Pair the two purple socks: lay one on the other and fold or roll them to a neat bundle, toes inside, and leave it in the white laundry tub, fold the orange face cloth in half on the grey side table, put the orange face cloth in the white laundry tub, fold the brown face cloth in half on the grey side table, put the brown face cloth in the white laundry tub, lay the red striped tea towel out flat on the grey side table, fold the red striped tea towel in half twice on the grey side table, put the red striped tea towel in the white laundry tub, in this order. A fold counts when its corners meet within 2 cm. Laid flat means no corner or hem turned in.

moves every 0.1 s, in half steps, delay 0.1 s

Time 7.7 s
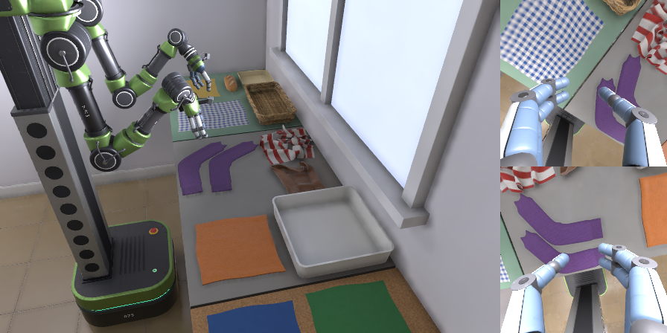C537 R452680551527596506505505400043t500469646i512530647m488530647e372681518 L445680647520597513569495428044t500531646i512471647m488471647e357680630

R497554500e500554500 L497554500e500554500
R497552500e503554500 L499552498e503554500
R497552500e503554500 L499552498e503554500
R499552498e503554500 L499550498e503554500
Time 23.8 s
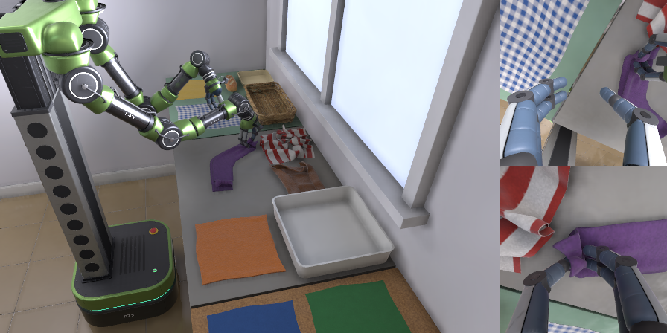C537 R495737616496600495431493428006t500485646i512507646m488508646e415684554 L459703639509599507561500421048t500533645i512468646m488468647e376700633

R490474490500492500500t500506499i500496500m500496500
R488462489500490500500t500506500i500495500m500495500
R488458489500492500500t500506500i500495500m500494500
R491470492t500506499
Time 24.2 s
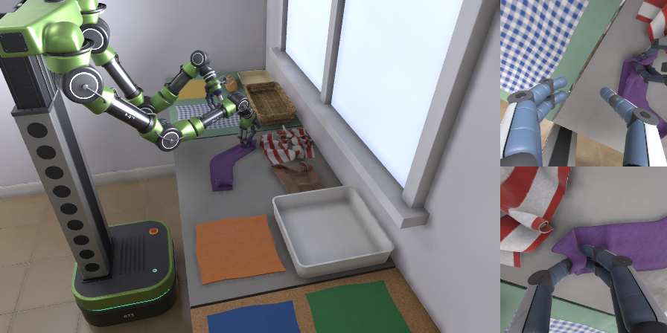C537 R493733614496600495434493425000t500489647i512505647m488505648e415685553 L460703640509599507561500421048t500533645i512468646m488468647e377700633

R495484494i500495498m500495498
Rt500512494i500490495m500490495
Rt500517492i500487493m500487493
Rt500517492i500487494m500486494
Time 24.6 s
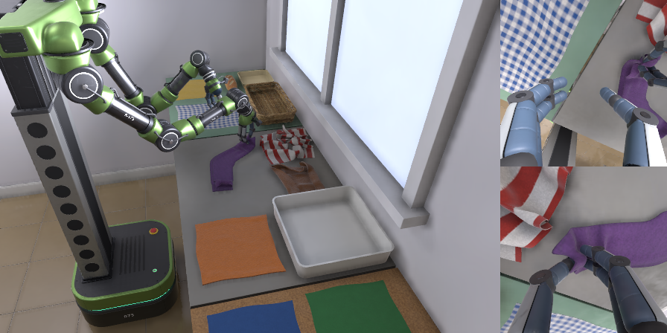C537 R493730614496600494435493424000t500489647i512503648m488504648e414685553 L459703639509599507561500421048t500533645i512468646m488468647e376700633

Ri500487494m500487494
hold
hold
R497498497
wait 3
R484472477512498490500
R471446454523496481500
R456432433535494474500
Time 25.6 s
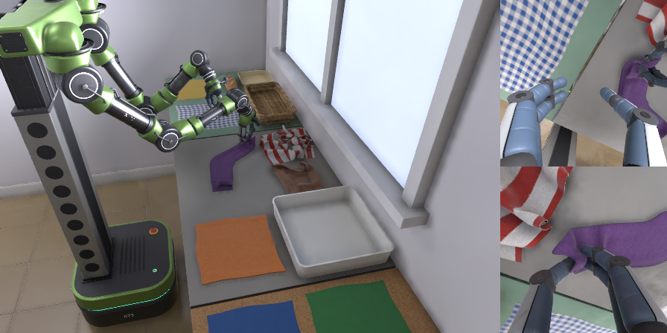C537 R493730614496600494435493424000t500490647i512503648m488504648e414686552 L459703639509599507561500421048t500533645i512468646m488468647e376700633

R450436422540492470500
R444452414545488466500
R443470410549484465500
R440488407552482463500
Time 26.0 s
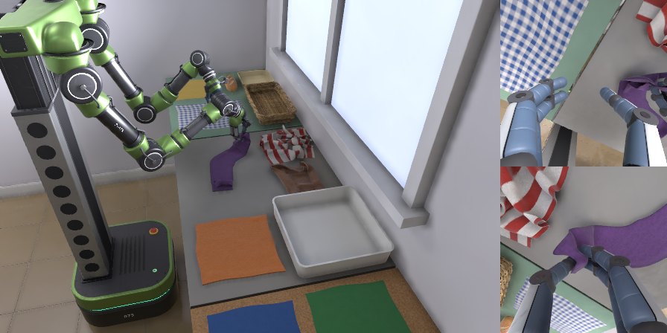C537 R485719602513598517440521423000t500490647i512503648m488504648e398699537 L459703639509599507561500421048t500533645i512468646m488468647e376700633

R439506405553480464500
R440522407553482467500
R444536409550482470500
R450546417548484474500
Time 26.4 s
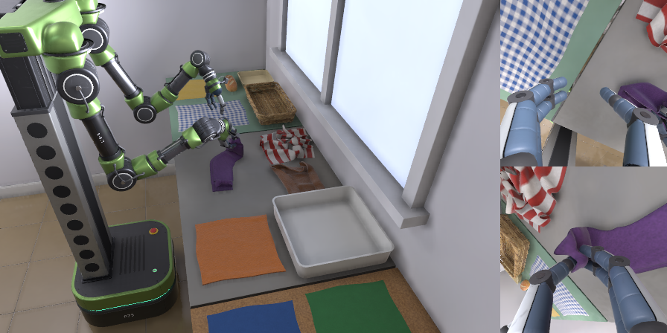C537 R476719587528584547456554428000t500490647i512503647m488503648e375706520 L459703639509599507561500421048t500533645i512468646m488468647e376700633

R457550424542486476500
R465546438535488482500
R470540450527492486500
R478528464518494491500
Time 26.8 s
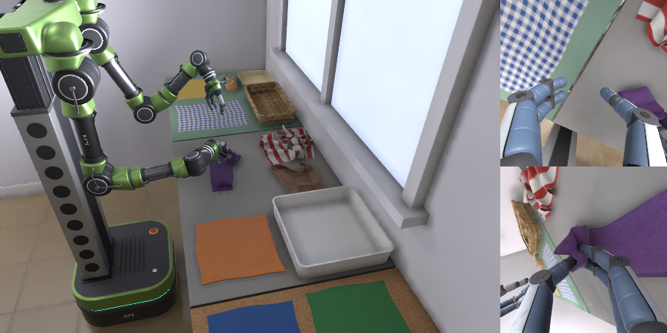C537 R468726575533565568471576441000t500490647i512502647m488503647e359707516 L459703639509599507561500421048t500533645i512468646m488468647e377700633

R483520475511496494500
R491510486506498498500
hold
hold
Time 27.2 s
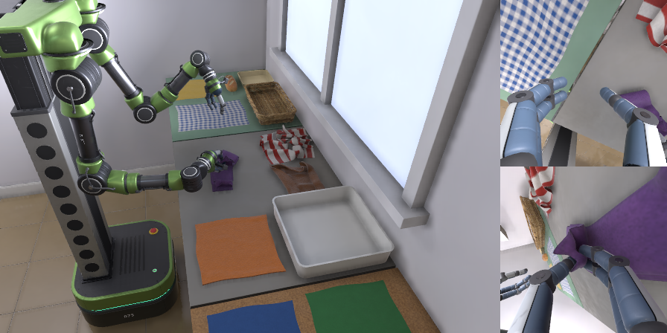C537 R465730570534558574476582447000t500490647i512502647m488503647e356706517 L459703639509599507561500421048t500533645i512468646m488468647e377700633

hold
hold
hold
R498500501
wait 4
R497496497t500509495i500497497m500496497
R496496495t500494498i500512499m500512499
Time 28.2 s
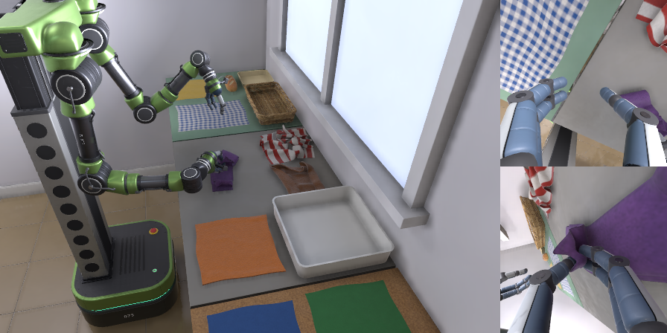C537 R465730570534557575476582448000t500490647i512502647m488503647e356706517 L459703639509599507561500421048t500533645i512468646m488468647e377700633

R495494494t500484499i500519499m500519499
R495492494499498498500t500482500i500520500m500520500
R494488492t500488500i500515500m500515500
R489474486494500499500t500496500m500508500
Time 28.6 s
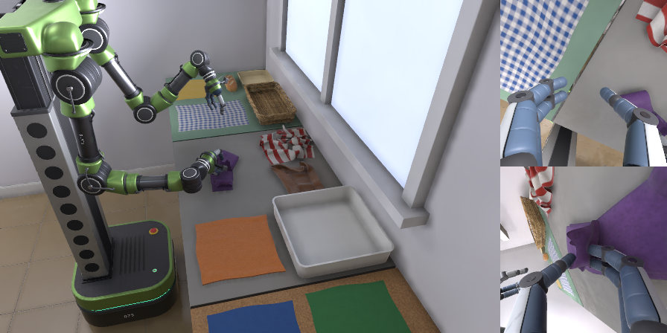C537 R465730569534558575476582448024t500477645i512518646m488519646e356706517 L459703639509599507561500421048t500533645i512468646m488468647e377700633

R485460476490500498500t500498500i500505500m500504500 L499498498t500501500i500499500m500499500
R486446460483500498500t500492500i500510500m500509500 L498498488
R490440444477500498500t500492500 L499498473
R504440419470500501500 L500498446
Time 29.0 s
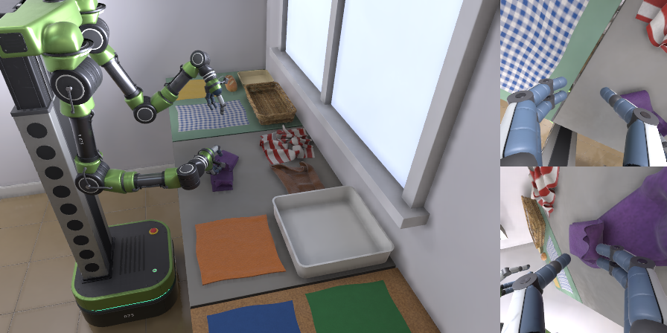C537 R463725566534561572477579443040t500470645i512528646m488528647e354706517 L459703639509599507561500421049t500534645i512467646m488467647e377700633

R518446398463502505500m500503500 L504500422
R530450381457502507500 L506500403
R535452371454502507500 L506500393
R537452367454502507500 L506498390
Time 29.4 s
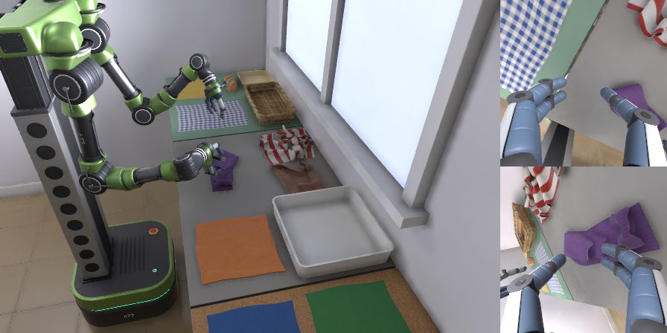C537 R465716550533574558476567429052t500465645i512534646m488534646e359707518 L460703628509599508561500421050t500534645i512467646m488467647e376701629

R538454366452502508500 L503498389
R536454370452502508500 L504498391
R536456376454502507500 L504498397
R528462398463500505500 L503498415
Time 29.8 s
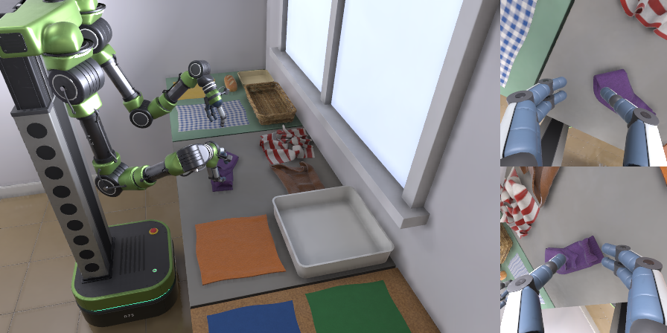C537 R472709528531588537473545415052t500465645i512535646m488534646e376706514 L461703610509599508561501421050t500534645i512467646m488467647e377700623

R521472424473500504500 L501498438
R510482458484500503500 L499498464
R503490482
hold
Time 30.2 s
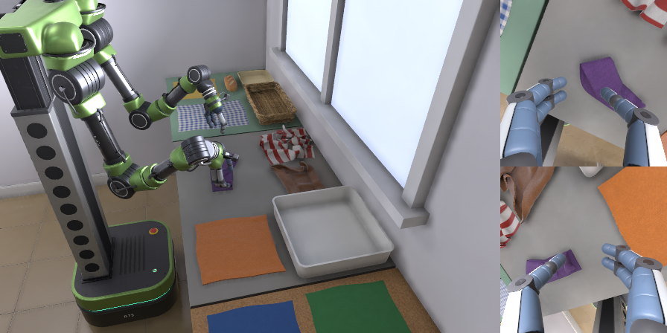C537 R476704513529594520472528408052t500465645i512535646m488534646e387704509 L462703597509599508561501421050t500534645i512467646m488467647e378700619

hold
hold
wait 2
R498498504
hold
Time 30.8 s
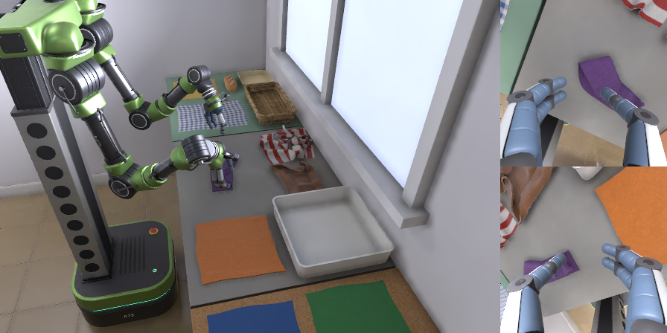C537 R476703512528594519472527408052t500465645i512535646m488534646e388704509 L462703597509599508561500421050t500534645i512467646m488467647e378700619

hold
R498498501
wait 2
L503516453500518500500t500502500i500498500m500498500
L508532406500536500500
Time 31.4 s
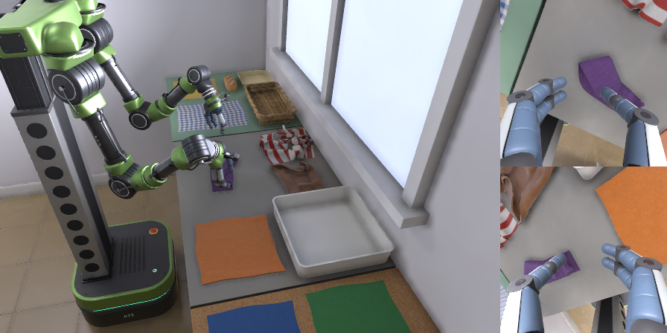C537 R476703512528594519472527408052t500465645i512535646m488534646e388704509 L462703597509599508561500421050t500534645i512467646m488467647e378700619

L514544365498550501500
L517546355498554501500
L515548357498552501500
L513550361500550503500
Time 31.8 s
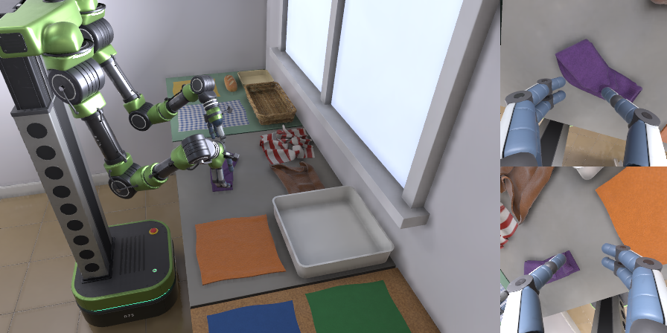C537 R476703512528594519472527408052t500465645i512535646m488534646e388704509 L464709579510599505541501409053t500536645i512466646m488466647e381698613

L512552369501540507500
L513554379502534512500
L512554395503524513500
L511552409506518513500
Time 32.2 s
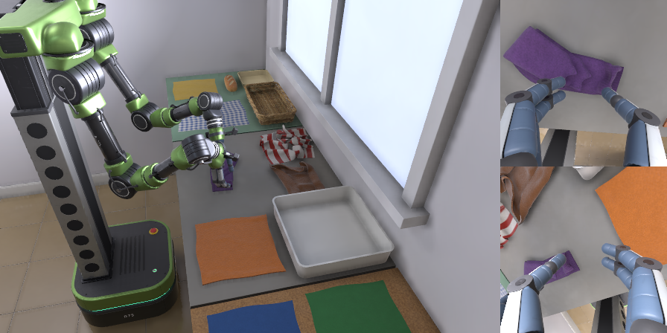C537 R476703512529594519472527408052t500465645i512535646m488534646e388704509 L467718556507600504517503402053t500536645i512465646m488466647e387694605

L507542430504510512500
L504528451503506507500
L503514475
L500506490
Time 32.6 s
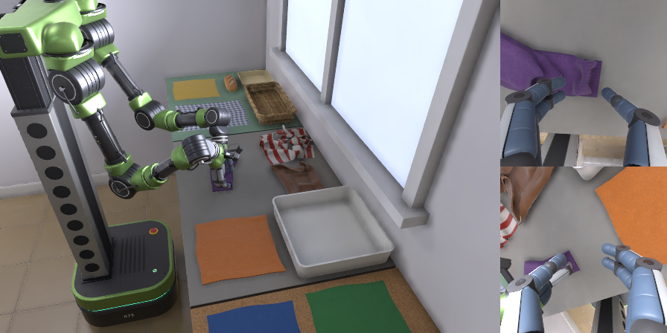C537 R476703512528594519472527408052t500465645i512535646m488534646e388704509 L469726543500600507509507401053t500536645i512465646m488466647e393687597

L499500498
hold
hold
L498520501
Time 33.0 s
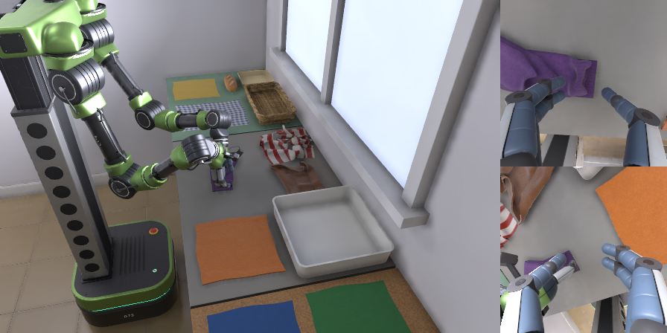C537 R476703512528594519472527408052t500465645i512535646m488534646e388704509 L469727542500600507508507401053t500536645i512465646m488466647e393687596

L498540501
L497552503
L497548503
L497536503
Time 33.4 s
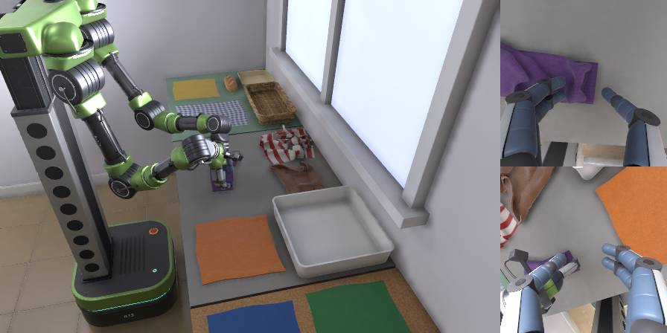C537 R476703512528594519472527408052t500465645i512535646m488534646e388704509 L469733542499600507508507401053t500536645i512465646m488466647e393687597

L498524501
hold
Lt500496500i500504500m500504500
L498506507t500495500i500505500m500505500
